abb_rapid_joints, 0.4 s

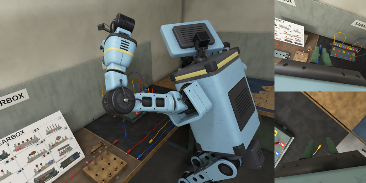R joints 143 70 -116 136 87 -85 -80, 381 -313 156, 15 -10 -98, -58 -82 -1, 40. L joints 164 70 -75 107 97 -115 -136, 383 416 532, 64 9 -77, 14 -99 0, 11. Torso joints 424. Base. Camera -314 900 760, 65 -62 -44, -72 -69 -8
T_ROB_R: MoveAbsJ [143.3,69.6,-116.5,136.2,86.7,-84.9,-79.6], vmax, fine, tool0;
T_ROB_R: g_MoveTo 40.1;
T_ROB_L: MoveAbsJ [164.1,70.1,-74.9,107.2,96.6,-115.0,-136.0], vmax, fine, tool0;
T_ROB_L: g_MoveTo 11.2;
Set_torso [423.6];
Set_base [0.0,0.0,0.0];

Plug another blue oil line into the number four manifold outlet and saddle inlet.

T_ROB_R: MoveAbsJ [143.3,69.8,-116.5,136.2,86.6,-84.8,-79.7], vmax, fine, tool0;
T_ROB_L: MoveAbsJ [164.2,69.9,-75.0,107.2,96.6,-115.0,-135.8], vmax, fine, tool0;
T_ROB_L: g_MoveTo 0.4;
Set_base [-2.6,7.6,4.8];
